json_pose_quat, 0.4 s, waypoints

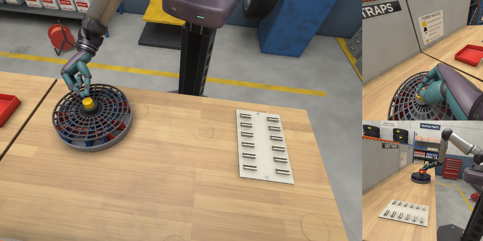R 634 -108 146, 44 62 -65, 82 -57 1, 0, tips 20 38 123, 18 50 123, 7 44 68, -9 40 60, -21 40 55. Base. Camera 893 352 630, -54 -22 -82, -45 89 5
{"arm": {"position": [0.634, -0.108, 0.146], "rotation": [0.190, -0.804, -0.421, -0.375], "gripper": 0.000, "thumb": [0.020, 0.038, 0.123], "index": [0.018, 0.050, 0.123], "middle": [0.007, 0.044, 0.068], "ring": [-0.009, 0.040, 0.060], "little": [-0.021, 0.040, 0.055]}, "base": [0.000, 0.000, 0.000]}

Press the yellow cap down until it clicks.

{"arm": {"position": [0.591, -0.168, 0.188], "rotation": [0.194, -0.804, -0.419, -0.375], "gripper": 0.028, "thumb": [0.015, 0.017, 0.125], "index": [0.015, 0.076, 0.125], "middle": [0.007, 0.043, 0.074], "ring": [-0.009, 0.040, 0.066], "little": [-0.021, 0.039, 0.058]}, "base": [-0.001, 0.001, 0.000]}
